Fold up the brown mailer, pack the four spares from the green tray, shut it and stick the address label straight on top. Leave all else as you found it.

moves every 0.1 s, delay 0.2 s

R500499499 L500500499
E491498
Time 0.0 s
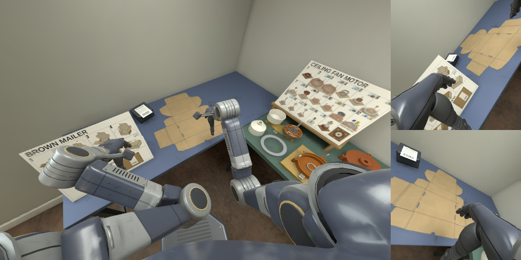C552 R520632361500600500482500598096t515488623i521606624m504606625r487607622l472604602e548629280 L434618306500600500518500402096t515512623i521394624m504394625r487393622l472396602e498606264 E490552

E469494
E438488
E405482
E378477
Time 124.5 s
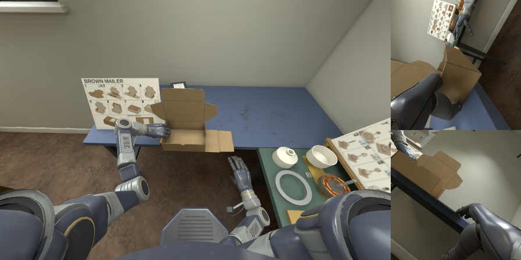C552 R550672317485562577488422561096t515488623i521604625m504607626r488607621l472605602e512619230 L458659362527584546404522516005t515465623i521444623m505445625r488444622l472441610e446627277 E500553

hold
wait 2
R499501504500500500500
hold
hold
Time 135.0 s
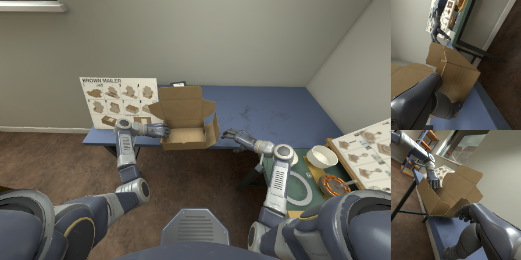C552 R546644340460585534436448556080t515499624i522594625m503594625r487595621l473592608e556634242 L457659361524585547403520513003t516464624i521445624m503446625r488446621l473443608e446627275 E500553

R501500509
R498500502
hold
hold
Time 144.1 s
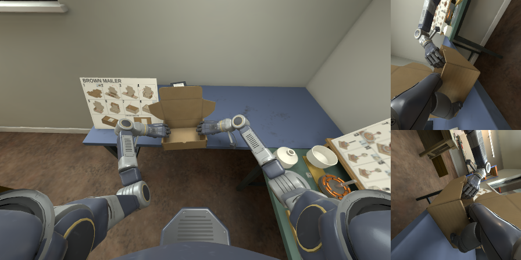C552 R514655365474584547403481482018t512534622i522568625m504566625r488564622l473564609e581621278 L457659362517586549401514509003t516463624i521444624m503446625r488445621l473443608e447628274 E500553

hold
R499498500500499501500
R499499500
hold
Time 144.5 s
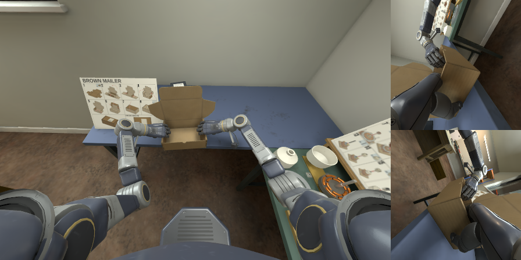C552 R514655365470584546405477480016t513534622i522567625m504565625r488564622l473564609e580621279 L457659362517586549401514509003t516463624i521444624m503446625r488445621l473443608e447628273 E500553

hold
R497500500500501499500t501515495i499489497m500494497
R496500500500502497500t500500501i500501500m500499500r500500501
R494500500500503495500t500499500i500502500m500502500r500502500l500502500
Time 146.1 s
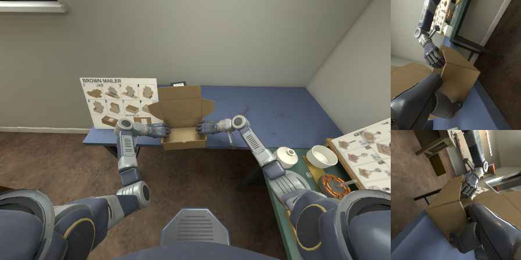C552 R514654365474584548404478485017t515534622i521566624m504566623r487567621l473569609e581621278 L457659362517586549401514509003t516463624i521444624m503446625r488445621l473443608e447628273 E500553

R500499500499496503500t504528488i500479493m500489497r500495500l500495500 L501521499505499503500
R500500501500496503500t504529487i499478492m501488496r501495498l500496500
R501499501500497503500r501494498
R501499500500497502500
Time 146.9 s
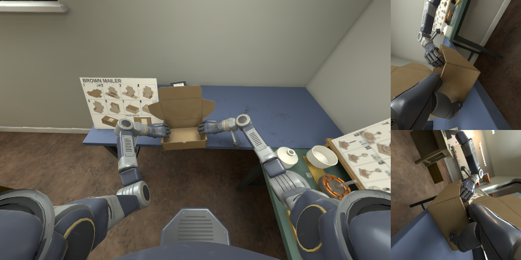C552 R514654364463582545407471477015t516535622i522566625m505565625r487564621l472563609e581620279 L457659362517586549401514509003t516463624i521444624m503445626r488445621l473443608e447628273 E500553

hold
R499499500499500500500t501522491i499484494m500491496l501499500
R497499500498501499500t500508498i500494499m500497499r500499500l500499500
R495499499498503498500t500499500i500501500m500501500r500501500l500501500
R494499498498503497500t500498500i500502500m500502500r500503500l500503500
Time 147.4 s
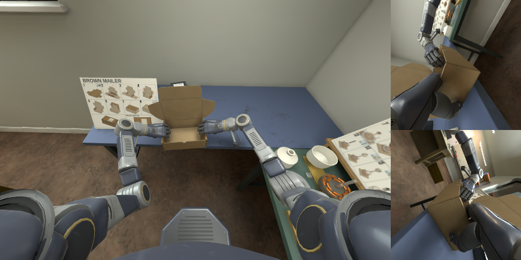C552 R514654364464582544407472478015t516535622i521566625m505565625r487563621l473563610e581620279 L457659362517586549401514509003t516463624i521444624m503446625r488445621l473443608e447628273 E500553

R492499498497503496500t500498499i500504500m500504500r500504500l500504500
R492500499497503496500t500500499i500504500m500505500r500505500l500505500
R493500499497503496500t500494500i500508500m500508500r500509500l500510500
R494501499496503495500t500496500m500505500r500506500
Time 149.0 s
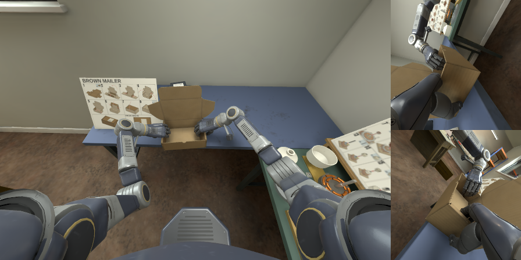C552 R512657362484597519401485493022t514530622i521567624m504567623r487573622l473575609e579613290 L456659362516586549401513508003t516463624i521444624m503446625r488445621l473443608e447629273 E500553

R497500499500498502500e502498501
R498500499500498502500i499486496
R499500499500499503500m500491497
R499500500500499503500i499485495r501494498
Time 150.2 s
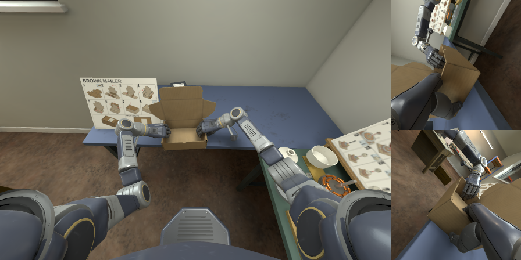C552 R514658361477596518403478489018t516534622i520567625m504566624r487566621l473568610e580614289 L457659362516586549401514509003t516463624i521444624m503445626r488445621l473443608e447629273 E500553

hold
hold
R498500501500501499500t501516494i500490497m500493497r500498499
R497499500t500501500i500501500m500500501r500501500l500501500
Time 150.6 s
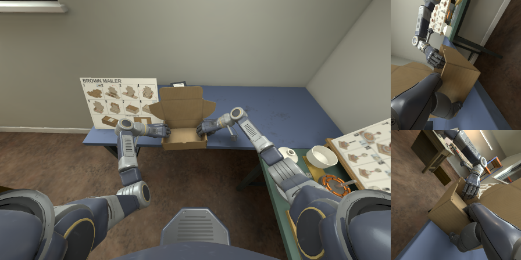C552 R514658361476595518403478489017t516534623i521566625m505566625r487565621l472565610e580614289 L457659362516586549401514509003t516463624i521444624m503445626r488445621l473443608e447628273 E500553

R496499500500502499500t500499500i500502500m500502500r500502500l500502500
R494499500500502499500t500498500i500503500m500503500r500503500l500504500
R493499499500502498500t500498499i500504500m500504499r500504500l500505500
R493499499500502497500t501503499i500501500m500501500r500501500l500501500
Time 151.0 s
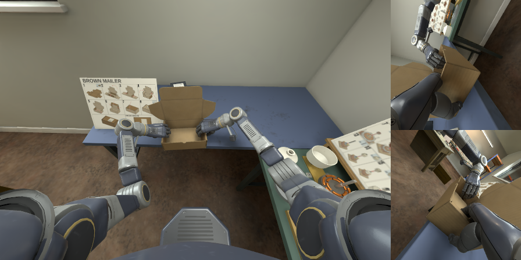C552 R513657362478596519403480491022t515530624i521568625m505567626r487567621l472566610e580614289 L457659362516586549401514509003t516463624i521444624m503445626r488445621l473443608e447628273 E500553

R494500499500503493500t501497499i500504500m500504500r500504500l500508500
R494501500500503488500t501497500i500501500l500506500
R493501501500503484500t501496500i500502500
R494501501500503483500t501498501m499501500l500501499
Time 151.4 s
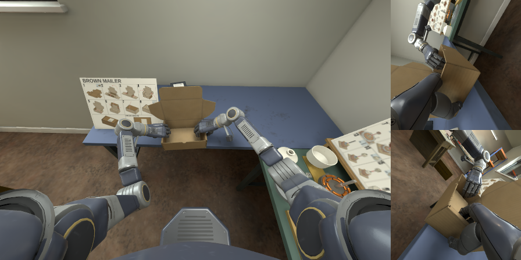C552 R512657361487597520401488494032t514523624i521571625m505571625r487570621l472572610e580614289 L457659362516586549401514509003t516463624i521444624m503445626r488445621l473443608e447629273 E500553

R496502501500503486500t501499501r500501500
R498502501501502490500i500497501m500496500r500496500l500497500
Rm500495500r500495500l500495500
R501501501500499499500t500501500i500496500m500495500l500494500
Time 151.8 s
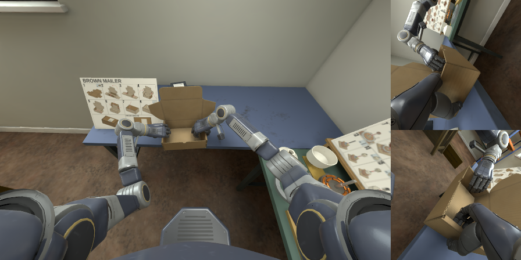C552 R511657361509597520400510499037t515520624i521572625m504572625r487573621l472575609e579610294 L457659362516586549401514509003t516463624i521444624m503445626r488445621l473443608e447629273 E500553

R501501501i500494500m500495500r500495500l500495500
R501501501500498501500i500494500m500495500r500495500l500495500
R502501500i500495500m500495500r500495500l500495500
R502501500499499501500i500494500m500495500r500495500l500495500
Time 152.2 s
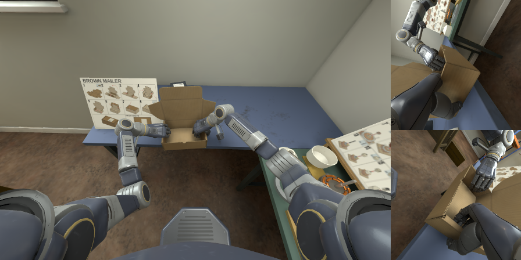C552 R512657361511597521401512498030t515520625i521566626m504566625r487566621l472568609e579609295 L457659362516586549401514508003t516463624i521444624m503445626r488445621l473443608e447629273 E500553

R501501501499499502500i500494500m500495500r500495500l500495500
R502501501500499503500t500506499i500497499m500499499r500495500l500495500
R503501501500499504500t501518496i499492497m500497498
R504501502500499505500t502530490i499485493m500493496r501496499
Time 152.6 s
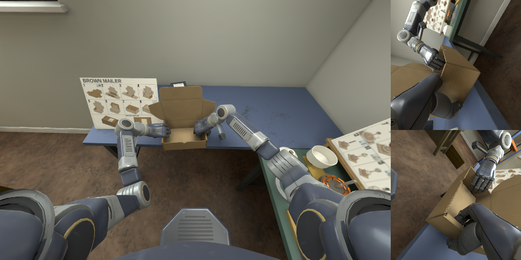C552 R512657361508598521400509496025t515521625i521562626m504561626r487560622l472562609e579609294 L457659362516586549401514509003t516463624i521444624m503445626r488445621l473443608e447629273 E500553

R503501502499499506500t504536485i499479491m501489495r501493498
R503501502499499506500t504533486r501492497e504501497
R502501501500499505500t504533486i499478491m501488495l500498500
R501501501500499503500t503532487r501492497
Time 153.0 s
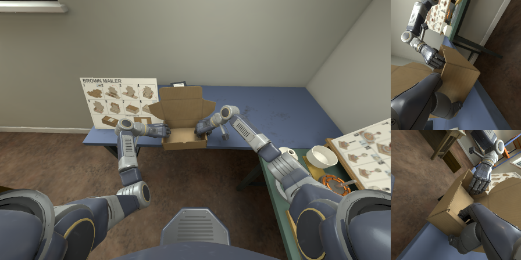C552 R513657361499598521400501494016t516529623i521561625m504561625r487559622l472559609e580611292 L457659362516586549401514509003t516463624i521444624m503445626r488445621l473443608e447629273 E500553

Rl500498500
R497500500499500501500t503529488i499484494m500492498r501495498l500496500
hold
Rt504528487i501484493
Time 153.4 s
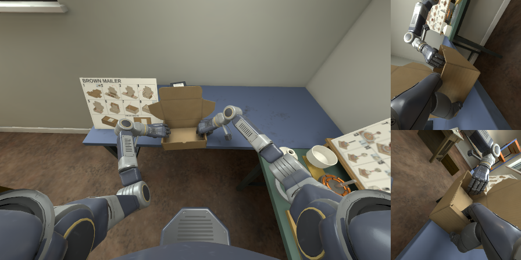C552 R514658361496598521400497493004t515535622i520554623m505555623r488555621l472557609e581611291 L457659362516586549401513508003t516463624i521444624m503445626r488445621l473443608e447629273 E500553

R497500501501500501500t505527488i503485493l501498499
R498501501503499503500t504522491i502488495m500495498
R499502501507498506500t502519493i498492496m500497498r500497499
R500503501511497509500t502517494i500492497m500497499r500498499l500499500
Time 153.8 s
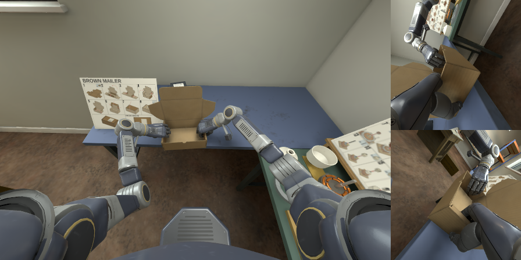C552 R514657361494598521400496492003t516535623i521553624m505554624r488554620l473554609e581611291 L457659362516586549401514508003t516463624i521444624m503445626r488445621l473443608e447629273 E500553

R501504502513496511500t501515495i499493497m500498499
R502505503513496511500t501513496i499494498
R502507504512497510500t500511496
R501511504509499506500t500510497l502496499
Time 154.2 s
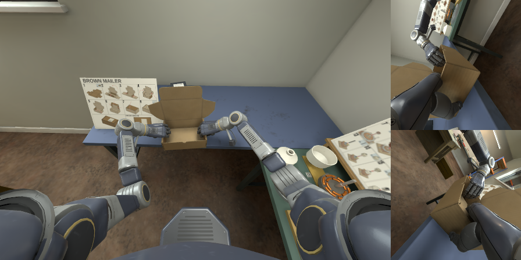C552 R514658362480591535402484485004t516535622i521554624m505555625r488555621l472556610e582617284 L457659362516586549401513508003t516463624i521444624m503445626r488445621l473443608e447629274 E500553

R500514505505500503500t499508498i500493497
R499517505502500501500l504494498
R499521505t500510497r500499500l502496499
R500523505t500510498m500497499 L500521500
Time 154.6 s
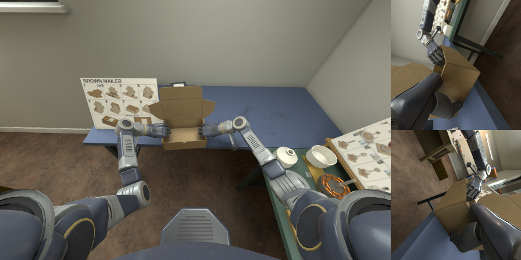C552 R515658363472586543404478481004t516536622i521554625m504555625r488556621l471557610e581621279 L457659363516586549401513508003t516463624i521444624m503445626r488445621l473443608e447629275 E500553

R500525505502500500500t501510498
Rr500498499
hold
hold
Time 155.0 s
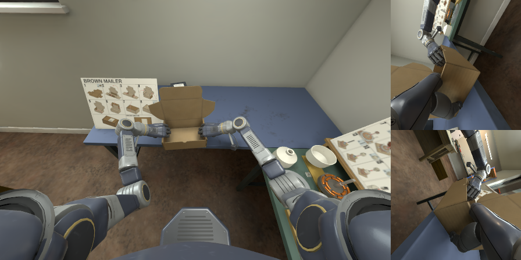C552 R515659364472585544404478482004t516536622i521554624m504555625r488556622l471558611e581621280 L457659363516586549401513508003t516463624i521444624m503445626r488445621l473443608e447628275 E500553

R499525504t500505499i500497499m500499499r500499500l501498499
Rt500500499i500499500m500499500r500500501l500501500
Rt500499500i500501500m500501500r500501500
R500523503503499499500
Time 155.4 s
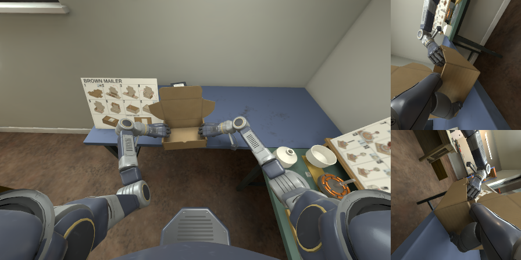C552 R515659364472586543404478482005t515535622i521555624m504556625r488557622l471558611e581621280 L457659364516586549401513508003t516463624i521444624m503445626r488445621l473443608e447628276 E500553

hold
R500523502504499499500
hold
Rt500496503i500502501m500497501r500496500l502495498
Rm500496501r500495500
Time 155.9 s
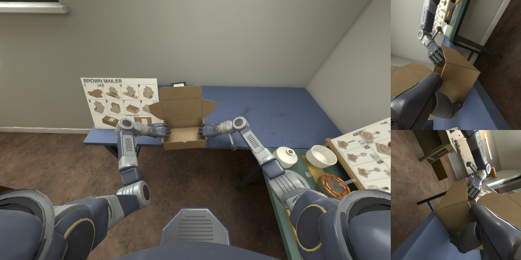C552 R515659363472586543404477482008t515534622i521556625m504557625r488557622l471559611e581621280 L457659363516586549401513508003t516463624i521444624m503445626r488445621l473443608e447628275 E500553

Rt500496502m500496500r500495500
R500523502t500504499i500498499m500499499r500498499l502497499
Rt501512497i499494498m500498498r500497499
Rt502518494i499491497m500496497r501496498
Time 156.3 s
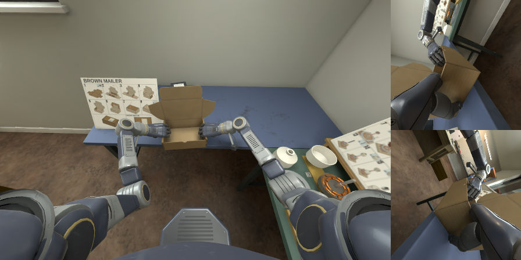C552 R514659363471586543404477481011t515530624i521558625m504555626r487555622l471557610e581621280 L457659363516586549401513508003t516463624i521444624m503445626r488445621l473443608e447629275 E500553

Rt502518494i499492497r501496499
Rt502518494i500492497m500494498
R500524502t502518494
hold
hold
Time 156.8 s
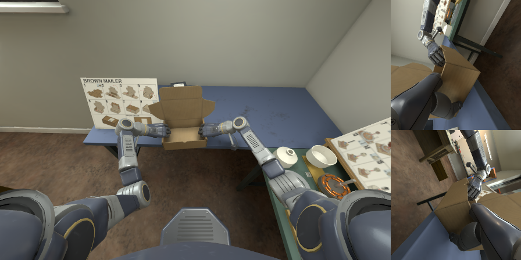C552 R514659363471586543404477481005t515534624i521554624m504554626r487555622l471558610e581621280 L457659363516586549401513508003t516463624i521444624m503445626r488445621l473443608e447629275 E500553

hold
E507500
E528499
E560497
E593494
E621492
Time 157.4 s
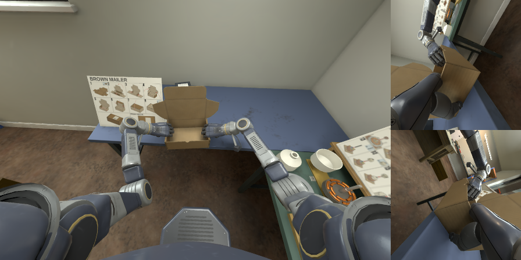C552 R523659362474586545403477487005t515534624i521554624m504554626r487555622l471558610e584621275 L465659366519586548402513514003t516463624i521444624m503445626r488445621l473443608e450629278 E504552

E638491
E644491
E635491
E615493
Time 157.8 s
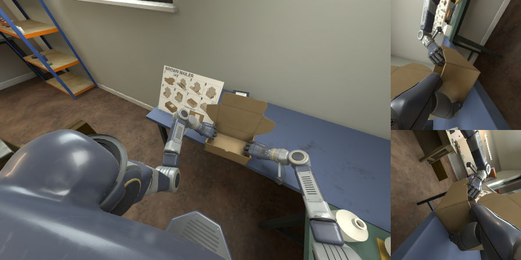C550 R584660335499586552410477536005t515534624i521554624m504554626r487555622l471558610e594621229 L536659366540586533422513560003t516463624i521444624m503445626r488445621l473443608e480629297 E533551

E583495
E548497
hold
hold
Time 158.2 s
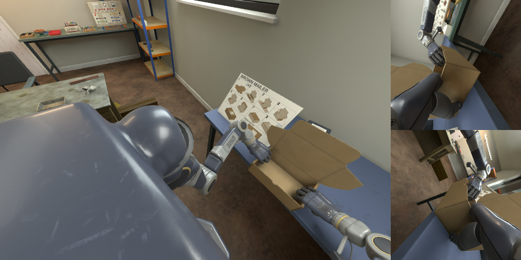C549 R622660285523586546436477574005t515534624i521554624m504554626r487555622l471558610e583622186 L593660335550586511458513590003t516463624i521444624m503445626r488445621l473443608e512630299 E560549

hold
hold
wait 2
R501520500t503522491i499490496m501493496r500495498 L500517500
R501515500501500497500t504532485i499485493m501490495r501494497 L499512499
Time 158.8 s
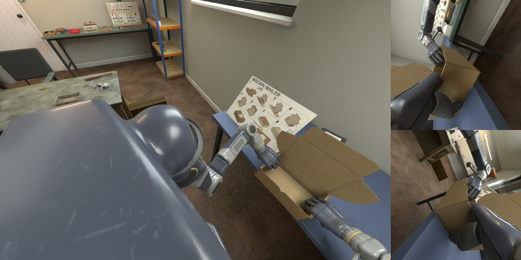C548 R624660279525586545440477577005t515534624i521554624m504554626r487555622l471558610e580622182 L598660330551586508462513592003t516463624i521444624m503445626r488445621l473443608e515630299 E563549

R499506500500500499500t504533485i499484493 L498505499
R498497499501500499500t504534484i498483493m500489495e497501495 L497497498
R495488497501500499500l501497499 L494489496t504466483i499515494m501513494
R492481495i494485493r500496498 L492482494
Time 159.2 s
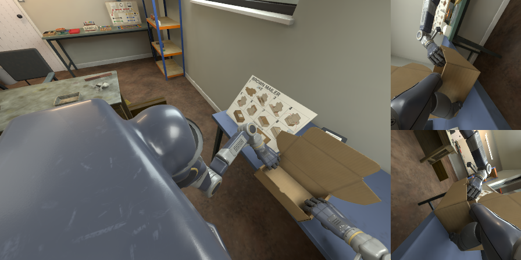C549 R623660278524587544440478577004t516534624i525553624m505553625r488554622l472557610e578622181 L596659329550586509463513592003t516463623i521444624m503445626r488445621l473443608e513630297 E563549

R491482495 L491483495
R494488497 L494490497
R498495499501501501500 L498496499
hold
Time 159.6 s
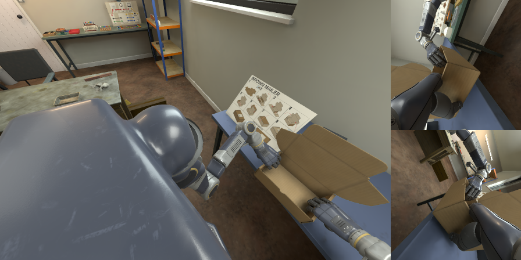C549 R620653277525586544439478576004t514534624i521552625m503553625r487554621l472557609e577622178 L593653327553584511463512592003t516463624i522444624m502446626r488446621l473443608e510631295 E563549

hold
hold
R498499499
R498499500501501501500
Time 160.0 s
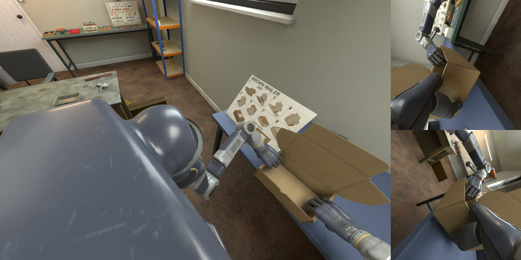C549 R620653276525586545439478576004t514534624i520552625m503553626r487554622l471557610e577622177 L593652327553584511463512592003t516463624i522444624m502446626r488446621l473443608e509631295 E563549

R499500500r501496499l500498499
Re493506510
Re487510516
Re487510517
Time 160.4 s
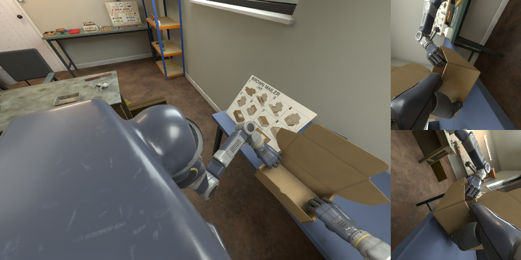C549 R620653277525586545440478577004t514534624i520552625m503553626r487555622l471558609e576622177 L593653327553584511463512592003t516463624i522444624m502446626r488446621l473443608e509631295 E563549

Re489508516
Re489507515
Re490506515
Rt506535482l499498500e491505515
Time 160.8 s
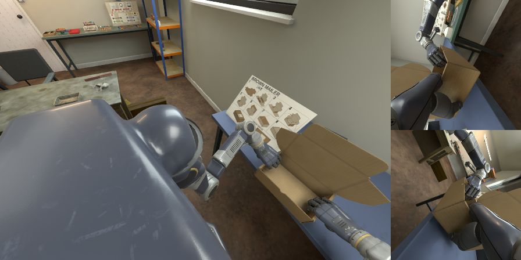C549 R620653277525586545440477577004t514534624i520552625m503553626r488554622l471558609e571626184 L593653327553584511463512592003t516463624i522444624m502446626r488446621l473443608e509631295 E563549

Re493504512
hold
Rt505535483i499484492m502490494l500496499
hold
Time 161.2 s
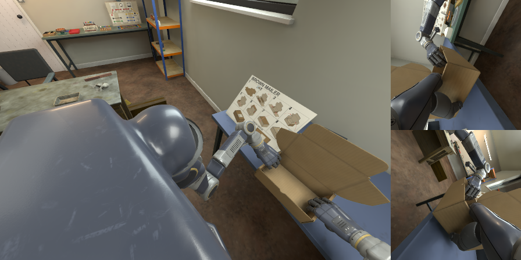C549 R620653277525586545440477577003t514534624i520552625m503553626r488555622l470558610e567628190 L593653327553584511463512592003t516463624i522444624m502446626r488446621l473443608e509631295 E563549

hold
R493499492i497486493 L494500493500500500500
R485499485500501501500 L488500486
R477499477500502502500 L481501478501501500500
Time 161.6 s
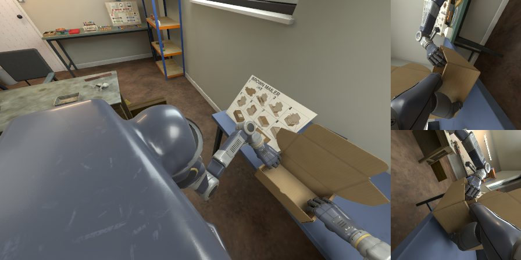C549 R619653276525586545440477577003t515534624i523552625m505553625r488554622l471557610e567629190 L593653327553584510463512592003t516463624i522444624m502446626r488446621l473443608e509631295 E563549

R472498471500503502500 L476501473501501501500
R470498468500503502500 L474501470500501501500
R470499468500502502500 L475501470500501501500t503465482i498516493m503513494r500503499l499499500
R471499469500502503500 L475502471500502501500
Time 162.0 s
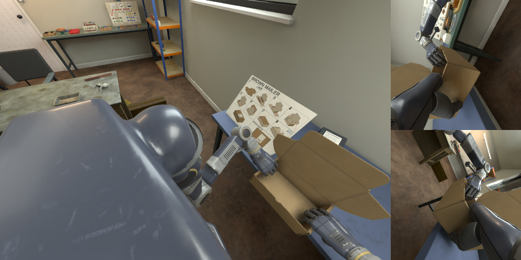C549 R611653267525586544442477578004t515534624i523552625m505553625r488554622l471557610e555633187 L586653319552585509465512593003t516463624i522444624m502446626r488446621l473443608e502634290 E563549

R471499469500503503500 L475502471500502501500
R470499469500503502500 L475502470500502501500
R470498469500502502500 L474502471500501501500i496516492m498512494
R470498469500502502500 L474502470500501502500
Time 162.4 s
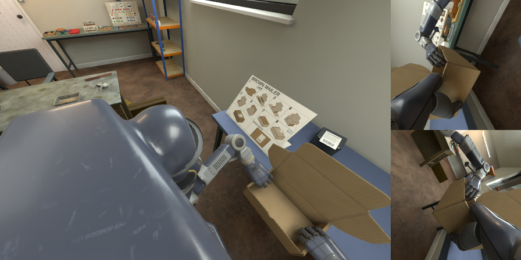C549 R597652252525587542445477580004t515534624i523552625m505553625r488555622l471558610e537635187 L574653304551586507468512594003t517463624i523444624m507446626r488446621l472442608e489635282 E563549

R471499469500502502500 L475502471500502502500
R476499475501502503500 L480502477i501515494m501513494
R482499482m500490495l501496499 L486501484500501500500
R490499490501501502500 L493501491
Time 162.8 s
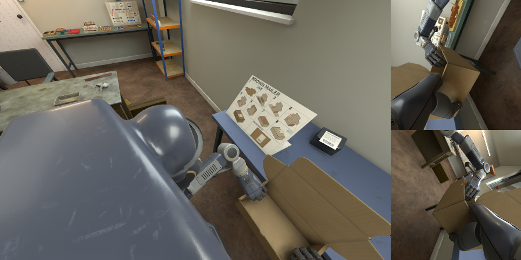C549 R585652239525588541448477582004t515534624i523552625m505553625r488555622l471558610e520633192 L563654292549587504471512595003t515463624i518444624m503446626r487446621l472442608e476634276 E563549

hold
L500501500
hold
hold
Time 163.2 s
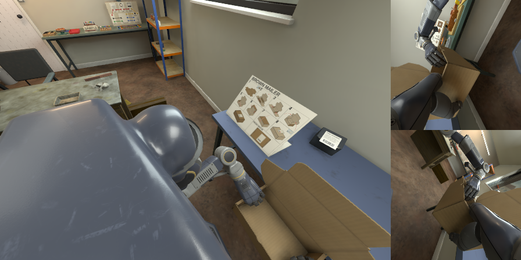C549 R582652236525588540449477583004t515534624i523552625m504553625r488555622l471558610e514632194 L560654289549587504472512595003t516463624i520444624m505446626r487446621l472442608e471633274 E563549

B500502499
B500507498
B500512496
B499517495
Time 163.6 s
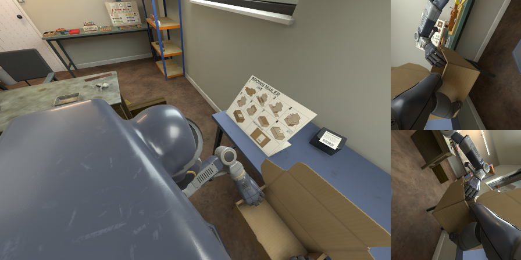C549 R582652236525588540449477583004t515534624i523552625m504553625r488555622l471558610e514632194 L560654289549587504472512595003t516463624i520444624m505446626r487446621l472442608e471633274 E563549

B499522493
B499527492
B500532490
B499536489
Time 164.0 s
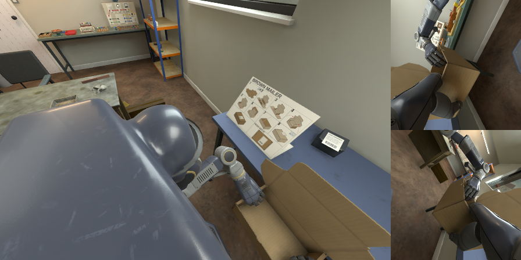C549 R582652236525588540449477583004t515534624i523552625m504553625r488555622l471558610e515632193 L560654289549587504472512595003t516463624i520444624m505446626r487446621l472442608e471633273 E563549

B499540487
B499544486
B500548485
B499551484
